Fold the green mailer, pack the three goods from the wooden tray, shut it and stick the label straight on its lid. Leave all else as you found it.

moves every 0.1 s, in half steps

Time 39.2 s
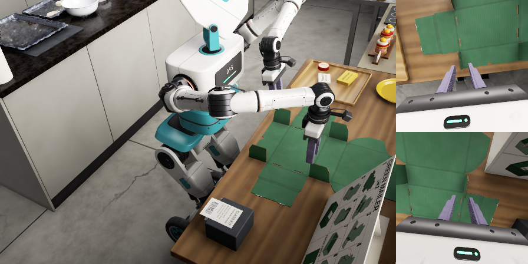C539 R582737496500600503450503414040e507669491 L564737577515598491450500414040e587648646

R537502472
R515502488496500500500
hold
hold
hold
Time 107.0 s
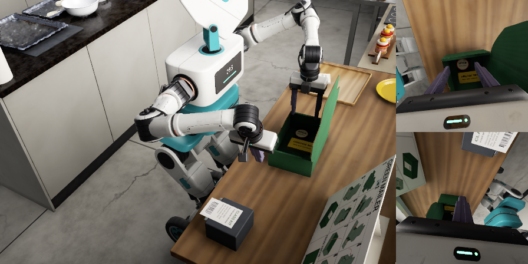C539 R532712474520591537412500547000e451672474 L586734557500600500588500453079e594662630

L536494574500494500500e510494576
L539506583500492500500e513506582
L541510587502492500500e511512586
L541510589502494500500e507514585
L541510589502494500500e503520585
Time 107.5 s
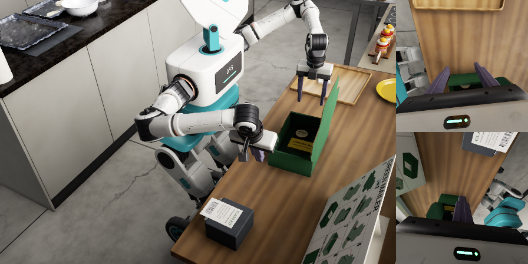C539 R532712474520591537412500547000e451672474 L597736580500600499591500459079e597664653

L541508587502494500500e497522582
L541510587502494500500e491524580
L541510587502492500500e487526579
L541508587502492500500e486532577
L541508587500494500500e482534571
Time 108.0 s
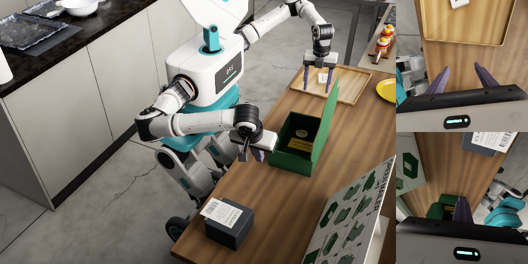C539 R532712474520591537412500547000e451673474 L609738605500600499594500465079e594671676

L541510587500494500500e477532568
L539510587502492500500
L541508587502492498500
L541508587502494498500
L541510587502494500500
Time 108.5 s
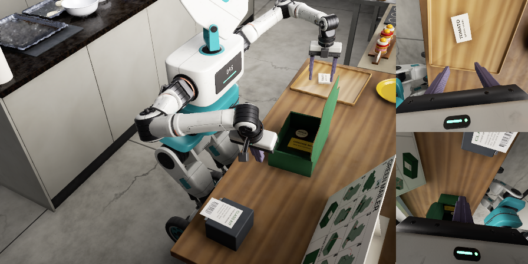C539 R532712474520591537412500547000e451673474 L620741629500600499596500471079e587682694

L541510587502494500500
L541508585502494500500
L540508581502494500500
L531508566502494498500
L521506549
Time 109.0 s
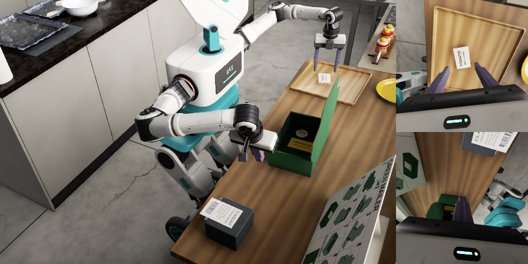C539 R532712474520591537412500547000e451673474 L630743650500600500597500477079e581691704

L511502527500498500500
L505500509500498500500
hold
hold
hold
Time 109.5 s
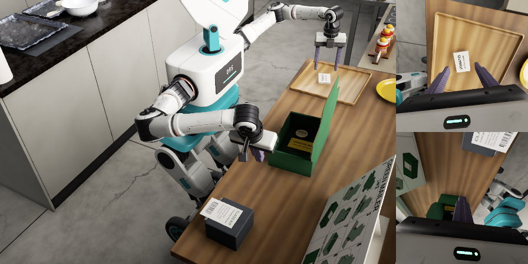C539 R532712474520591537412500547000e451673474 L631744652500600500597500478079e580692705

L502514500500500500497
L504530500
L504544500
L502552500
L500546500500500500497
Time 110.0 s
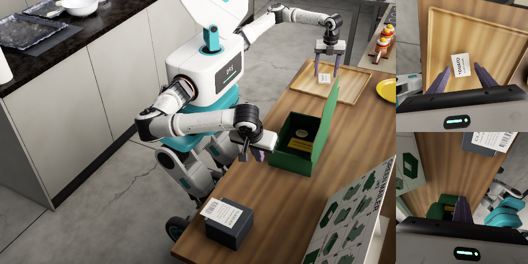C539 R532712474520591537412500547000e451673474 L632754652499600500597501478073e579694705

L500532500
L500516500500500498497
L500506500
L500502500500500500497
hold
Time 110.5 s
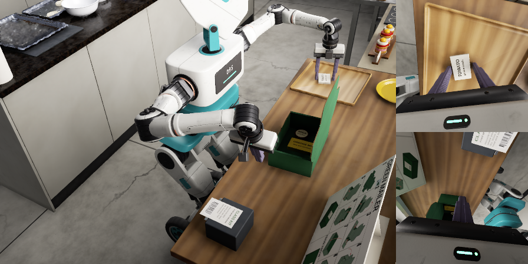C539 R532712474520591537412500547000e451673474 L632757652500600500597500478067e579695705

L500500500500500500497
hold
L500500500500500500497
hold
L500500500500500500497
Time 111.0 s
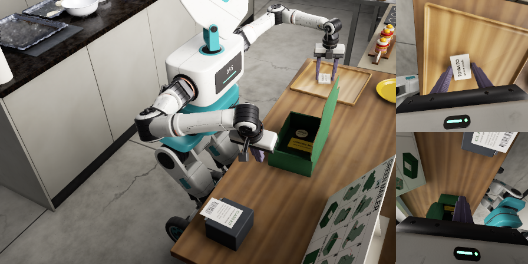C539 R532712474520591537412500547000e451673474 L632757652500600500597500478058e579695705

hold
L500500500500500500497
hold
L500500500500500500497
hold
L500500500500500500497
L500498500
L500486500
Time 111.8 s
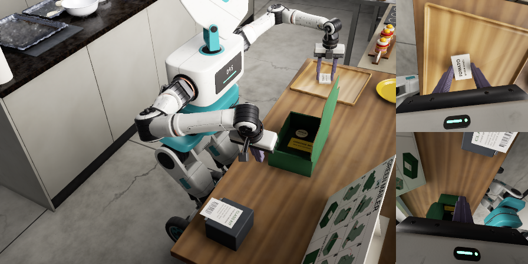C539 R532712474520591537412500547000e451673474 L632757652500600500597500478053e579695705

L500470500500500500497
L500456500
L500450500e503484494
L500462500e502484496
L500480500
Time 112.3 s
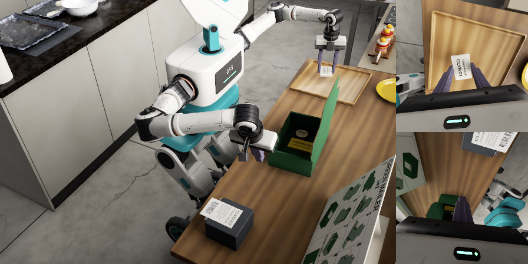C539 R532712474520591537412500547000e451672474 L632746652500600500597500477053e579692705

hold
hold
hold
L497492492
L490484481
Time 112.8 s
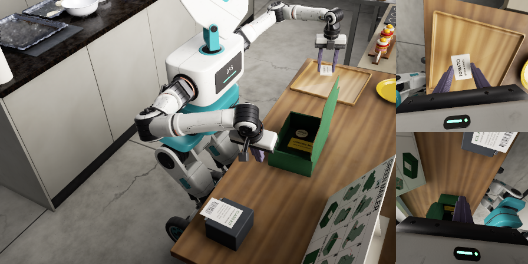C539 R532712474520591537412500547000e451672474 L631745651500600500597500478053e580691704

L478480461500502500500
L468482442500504500500
L460486425500506500500
L457486417500506500500
L455488415500504502500e526462461
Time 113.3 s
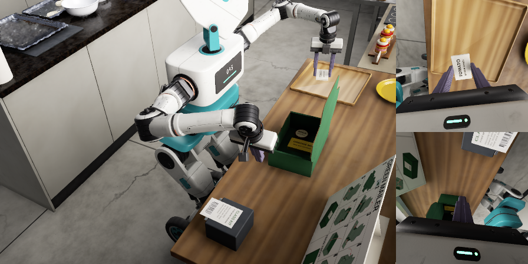C539 R532712474520591537412500547000e451672474 L621740632500600501596500473053e585685698

L453490414498504502500e525458456
L453488412498506500500e525460450
L453488412498506500500e526462444
L453490412498506502500e525462438
L455490415498506502500e521462434
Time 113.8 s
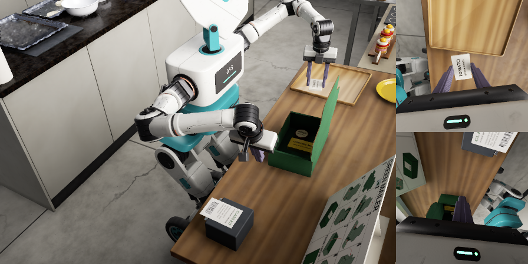C539 R532712474520591537412500547000e451672474 L608737608500600500595500468053e592674683

L455488415e518462429
L453488414498504500500
L455490415500506500500
L455490413500506502500
L457492411498506502500
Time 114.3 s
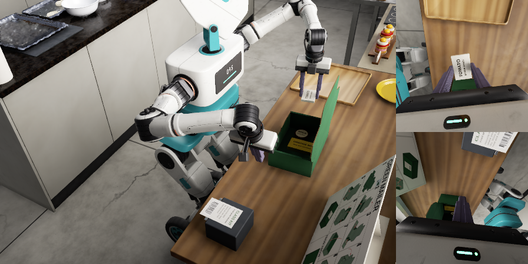C539 R532712474520591537412500547000e451673474 L595734584499600501593501464053e596664661

L459496411498506500500e499476415
L459498411498504500500e493478413
L459500411498504500500
L461500411498506500500
L463500410498506500500
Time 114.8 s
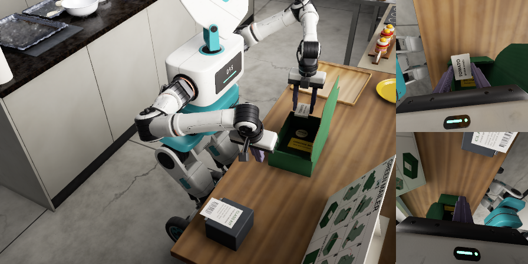C539 R532712474520591537412500547000e451672474 L584734559500600500591500459053e594660636

L461500409498506500500
L461500409498506500500
L461500409498504500500e463502414
L463500410498504500500
L463500412498506500500
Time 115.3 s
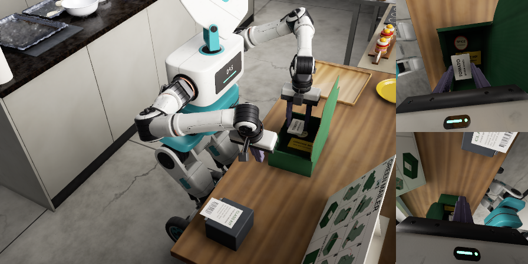C539 R532712474520591537412500547000e451672474 L573734534500600500589501455053e585662610

L465506418500506500500
L471520433
L479536451498502500500
L491554473
L497568490
